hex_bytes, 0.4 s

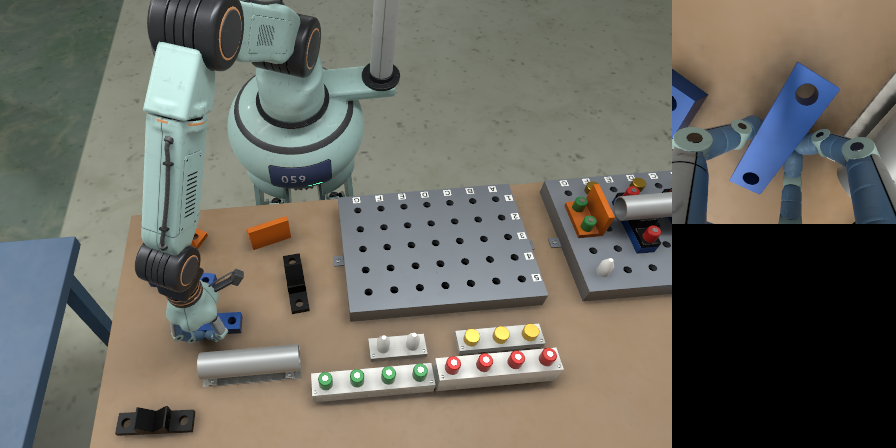R -278 944 446, 0 100 5, 3 5 -100, 27, tips 0 -31 147, 8 15 141, -8 15 141. Base. Camera 961, -2 81 59, 100 3 0

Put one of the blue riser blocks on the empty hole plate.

A477346127DE816A4FEAA800800800800800800800800800800800800
